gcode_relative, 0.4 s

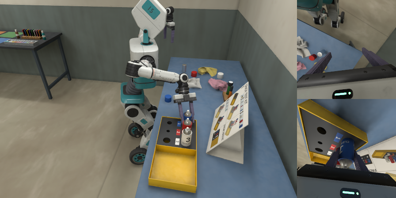R 238 -655 90, 5 -61 -79, 100 7 0, 51. L 314 344 258, 0 0 -100, -31 95 0, 128. Base. Camera -90 -1537 888, 9 82 -57, 99 -12 -1

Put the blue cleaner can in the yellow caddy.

T1 G91 G1 X-0.1 Y0.0 Z0.5 A0.0 B0.0 C0.0 S70.2
